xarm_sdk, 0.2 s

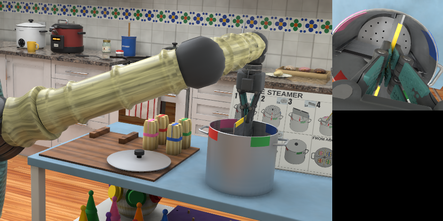R 777 -524 217, 0 0 -100, 23 -97 0, 2. Camera -543 -1225 566, 77 60 -23, 63 -78 5
arm.set_servo_cartesian([777.3, -524.4, 217.3, 179.9, 0.1, 13.3])
arm.set_gripper_position(15)

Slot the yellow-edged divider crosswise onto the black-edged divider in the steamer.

arm.set_servo_cartesian([776.6, -524.9, 184.6, 180.0, 0.1, 13.2])
arm.set_gripper_position(0)
